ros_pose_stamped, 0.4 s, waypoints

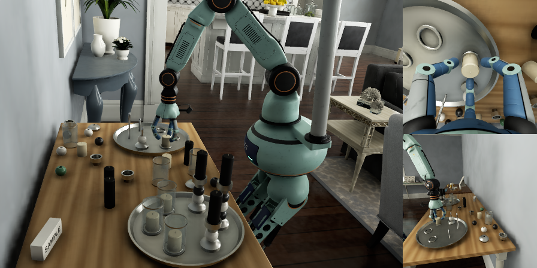R 395 -102 56, 0 0 -100, 48 88 0, 47, tips 0 -32 147, 27 16 147, -27 16 146. Base. Camera 602 1236 650, -24 -89 -39, -97 22 9
pose: {position: {x: 0.3949, y: -0.1025, z: 0.0557}, orientation: {x: -0.248, y: -0.969, z: 0.000, w: 0.001}}
gripper: {position: 0.0475}
thumb: {thumb_x: 0.0000, thumb_y: -0.0317, thumb_z: 0.1466}
index: {index_x: 0.0274, index_y: 0.0158, index_z: 0.1468}
middle: {middle_x: -0.0274, middle_y: 0.0162, middle_z: 0.1464}
base: {forward: 0.0000, left: 0.0000, turn_left: 0.000}

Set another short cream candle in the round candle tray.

pose: {position: {x: 0.3983, y: -0.0685, z: 0.1154}, orientation: {x: -0.240, y: -0.971, z: 0.001, w: 0.002}}
gripper: {position: 0.0538}
thumb: {thumb_x: 0.0000, thumb_y: -0.0347, thumb_z: 0.1466}
index: {index_x: 0.0304, index_y: 0.0178, index_z: 0.1468}
middle: {middle_x: -0.0304, middle_y: 0.0172, middle_z: 0.1464}
base: {forward: 0.0001, left: 0.0002, turn_left: 0.000}
